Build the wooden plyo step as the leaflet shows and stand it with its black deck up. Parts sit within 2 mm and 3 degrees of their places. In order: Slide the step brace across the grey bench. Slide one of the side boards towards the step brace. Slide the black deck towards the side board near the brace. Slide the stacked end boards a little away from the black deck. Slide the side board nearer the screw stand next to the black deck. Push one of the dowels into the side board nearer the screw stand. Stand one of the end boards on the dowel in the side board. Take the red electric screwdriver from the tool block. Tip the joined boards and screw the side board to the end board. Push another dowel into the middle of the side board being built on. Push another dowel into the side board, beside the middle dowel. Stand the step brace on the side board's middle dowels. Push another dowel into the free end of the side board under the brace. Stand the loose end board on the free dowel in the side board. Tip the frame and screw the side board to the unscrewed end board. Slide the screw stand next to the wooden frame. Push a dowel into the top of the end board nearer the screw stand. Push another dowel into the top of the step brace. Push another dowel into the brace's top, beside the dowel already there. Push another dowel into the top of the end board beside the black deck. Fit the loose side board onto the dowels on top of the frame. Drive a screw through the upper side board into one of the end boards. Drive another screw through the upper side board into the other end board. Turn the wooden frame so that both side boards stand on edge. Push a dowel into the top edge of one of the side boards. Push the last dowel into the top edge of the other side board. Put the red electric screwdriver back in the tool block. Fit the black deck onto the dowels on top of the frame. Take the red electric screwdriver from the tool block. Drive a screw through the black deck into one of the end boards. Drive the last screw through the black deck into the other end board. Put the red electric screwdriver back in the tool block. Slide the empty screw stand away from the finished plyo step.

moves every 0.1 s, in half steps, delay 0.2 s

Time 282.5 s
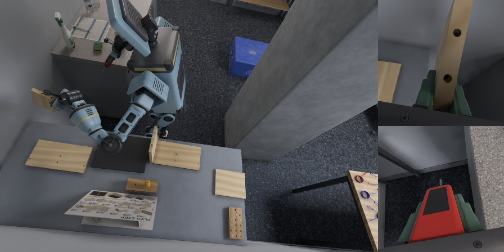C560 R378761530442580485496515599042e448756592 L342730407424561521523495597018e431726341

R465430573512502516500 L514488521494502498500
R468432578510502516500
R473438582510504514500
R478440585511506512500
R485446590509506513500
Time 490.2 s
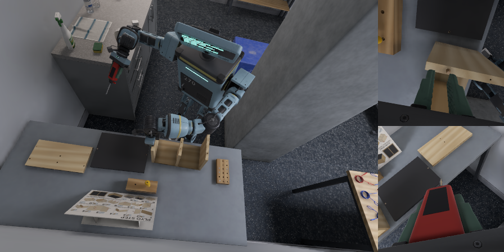C560 R415716450461574445419500558042e430712547 L481751358500600499513501599021e558703370

B525493460
B529491452
B533490445
B538488438
B541487432
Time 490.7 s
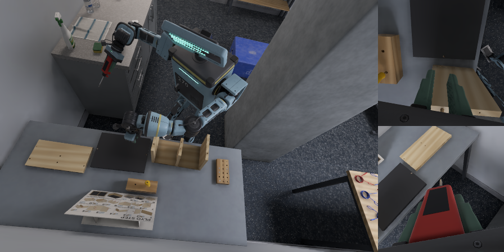C560 R401717463453574452428500570042e431712556 L453751363500600500528500596021e534703364

B544486428
B546485424
B547484422
B547484421
B548484420
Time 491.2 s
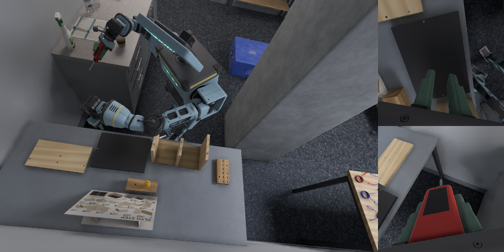C560 R380717497441575468452500588042e437712578 L400751385500600500555500583021e473703363

B547485421
B546485423
R502498501 B544486427
B542487432
B538488437
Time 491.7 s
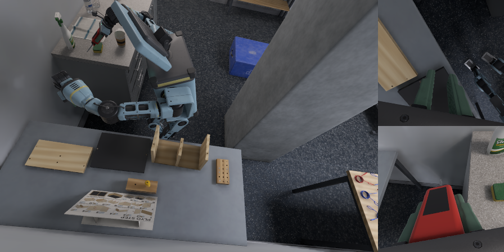C560 R370717535435575487480500598042e449712595 L356751423500600500577500563021e420703379

B535489442
B531491449
B526492457
B521494465
B516496474
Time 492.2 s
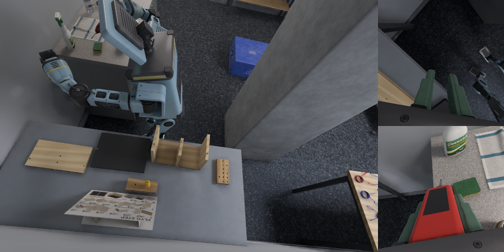C560 R370717561433575500500500600042e458712604 L334751454500600499588500547021e391703396

B510497483
hold
hold
hold
hold
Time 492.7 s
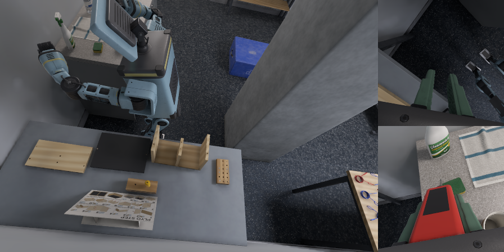C560 R372717570434575505507500600042e464712607 L328751466500600500591500541021e378703407

hold
hold
hold
hold
hold
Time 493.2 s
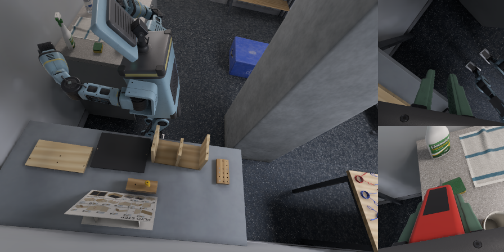C560 R372717570434575505507500600042e464712607 L328751465500600500591500541021e378703406

hold
L501512476500496500540
L502522447500492500540
L502530429500490500540
L501532421500490500540
L503538415500490498540
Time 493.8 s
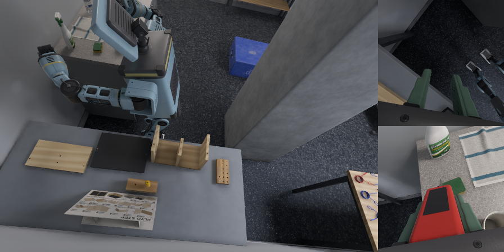C560 R372717570434575505507500600042e464712607 L329754458499600499590501544046e378706396

L503540411500488498533e514520417
L504540407500486500500e518516418
L503540405500488500500
L502540407500488500500
L504540407500486500500
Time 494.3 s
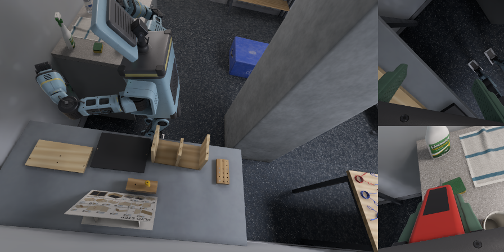C560 R372717570433575505507500600042e464712607 L329765434500600500584501554101e382712374

L504538409500488500500
L502540407500488500500
L502540407500486498500e531510445
L504540407500486498500e530508449
L502540407500488500500e534510454
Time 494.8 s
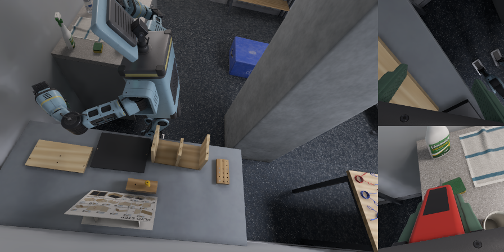C560 R372717570434575505507500600042e464712607 L330776408500600500577501564101e390716357

L502540407500488500500e533510458
L502538407500488500500e532510463
L504542405500488500500e529512467
L502536407500486502500
L504542407500486500500
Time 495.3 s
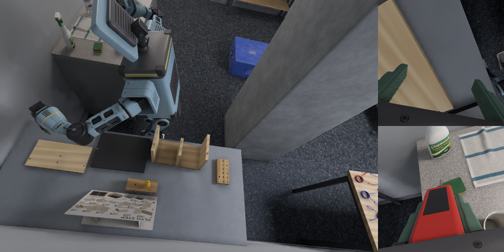C560 R372717570434575505507500600042e464712607 L330787382500600500568500573101e399719346

L502540407500488500500
L503540411500488500500
L502552427500490500500
L502562447500492500500
L501558476
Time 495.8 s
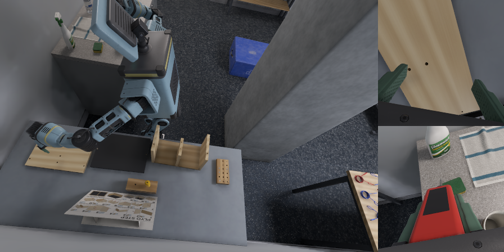C560 R372717570434575505507500600042e464712607 L331799357500600500559500581101e404724342

L500544492
L498524500
L500508500
L500500500
hold
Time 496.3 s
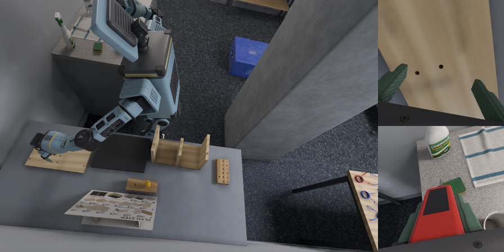C560 R372717570434575505507500600042e464712607 L331810352500600500557499582101e403728345

hold
hold
L500498500
hold
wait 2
L500516500
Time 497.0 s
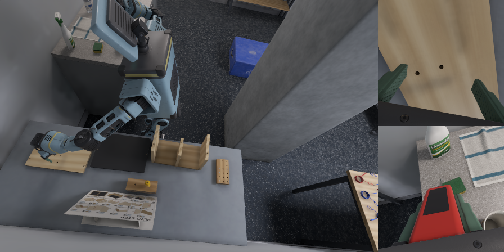C560 R372717570434575505507500600042e464712607 L331810352500600500557500582101e403728345

L500532500498500500500
L500536502
L500530500e494508511
L500526500e494506511
L500522498
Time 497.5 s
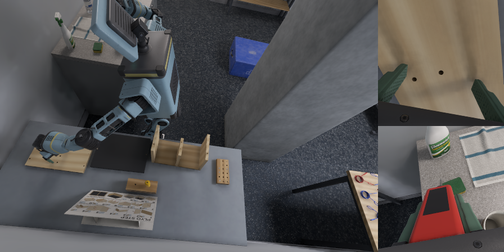C560 R372717570434575505507500600042e464712607 L331816352500600500557500582101e402731348

L500524498
hold
hold
hold
L497524516496506501500
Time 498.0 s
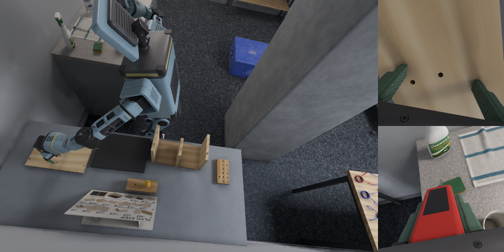C560 R372717570434575505507500600042e464712607 L331818352500600501557499582101e401732349

L495526536496512501500
L492528560496520501500
L495528568496524499500
L497528569496526501500
L496528573496526501500
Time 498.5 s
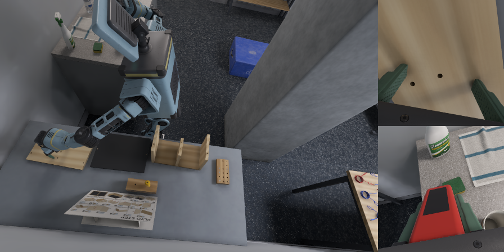C560 R372717570434575505507500600042e464712607 L329818363500600502567499574100e399732352

L495528575496524501500
L494528580496526501500
L495528578496526501500e479510543
L494528572496524501500e479508543
L493528576496524501500
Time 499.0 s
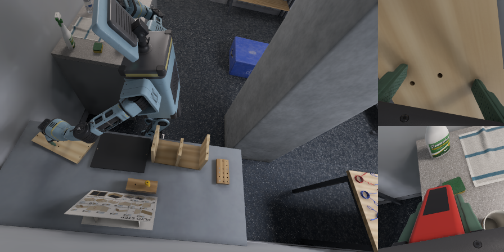C560 R372717570434575505507500600042e464712607 L327817383501600501584499555100e394733360

L495528576496526501500
L497528567498522502500
L497528555498516502500
L500528522496508501500
hold
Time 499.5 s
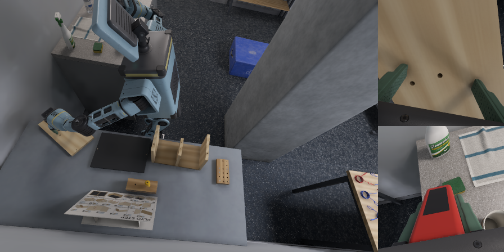C560 R372717570434575505507500600042e464712607 L325817401501600501593499536100e389734370

L502528498
hold
L503528496
L506528489
L507528483
L508528481
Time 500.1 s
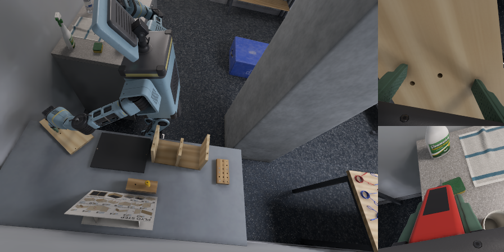C560 R372717570433575505507500600042e464712607 L325817402501600501594499535100e389734371

L508528481496500501500
hold
hold
hold
L511528478
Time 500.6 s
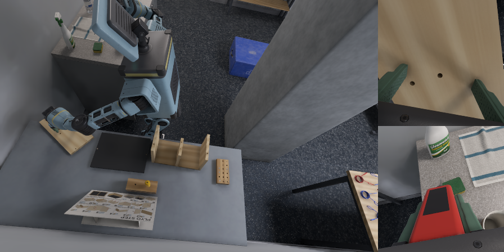C560 R372717570433575505507500600042e464712607 L325817402500600502594499535100e389734370

L512528472
L511528478
L506528489
hold
hold
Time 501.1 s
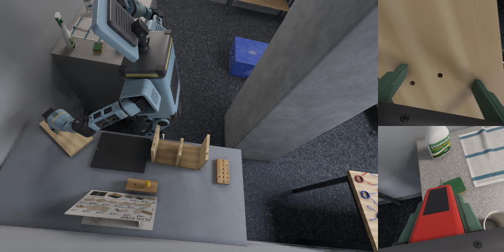C560 R372716570433574505507500600042e464712607 L326817399500600502594499535100e390734368

L503518495
L502506498498500500500
L500490500
L500470500500500500500
L500442500
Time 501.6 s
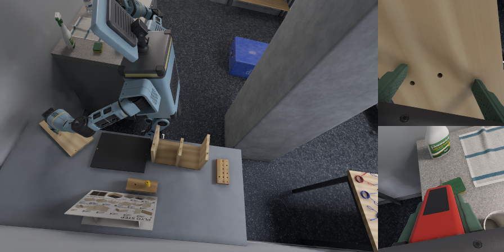C560 R372717570434575505507500600042e463712607 L326817398501600501594499535101e390734367

L502430500e499460473
L502430500e498460477
L502440500e502470482
L500464500
L502492500
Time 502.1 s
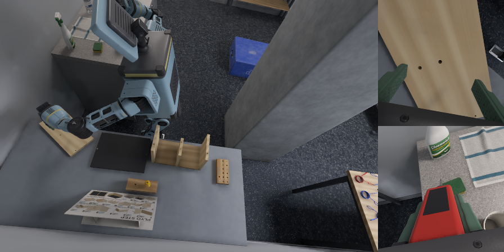C560 R372716570433574505507500600042e464712607 L326799399500600501594500534101e390725360

hold
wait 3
L502504500
L502506498
hold
hold
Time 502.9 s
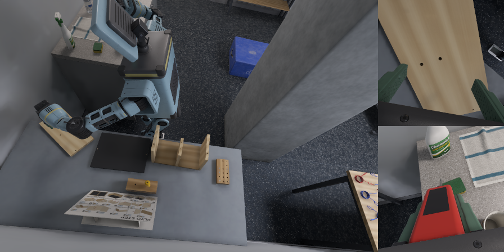C560 R372716570433574505507500600042e464712607 L326797399501600501594499534101e390724360

hold
B500498500
B501492500
B502484499
B503477498
B504472498
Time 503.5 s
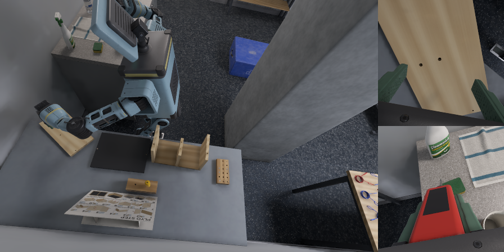C560 R372716571433574505507499600042e464712611 L326798400501600501594499534101e390724364

B504470499
B504471499
B503475499
B503481499
B502489499
